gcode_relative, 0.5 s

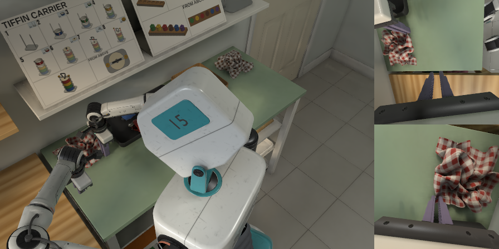R 620 -148 793, 4 -1 -100, 95 -32 4, 11. L 525 84 902, 25 -7 -97, -93 27 -26, 18. Base. Camera -133 433 1942, 34 -58 -74, -86 -51 0

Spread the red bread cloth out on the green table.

T1 G91 G1 X2.2 Y-0.4 Z0.1 A0.0 B0.0 C0.0 S6.8
